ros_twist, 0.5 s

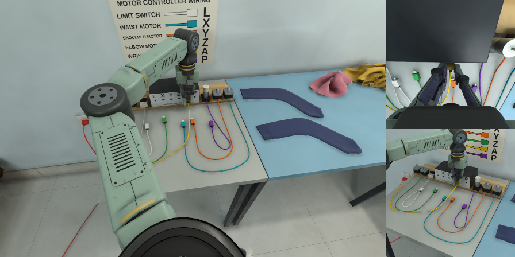R 854 -78 65, -2 0 -100, 1 -100 0, 15. Camera 233 -11 585, 65 -9 -75, -14 -99 0

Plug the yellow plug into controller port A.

twist: {linear: {x: 0.014, y: 0.000, z: 0.000}, angular: {x: 0.00, y: 0.00, z: 0.00}}
gripper: {position: 0.000}
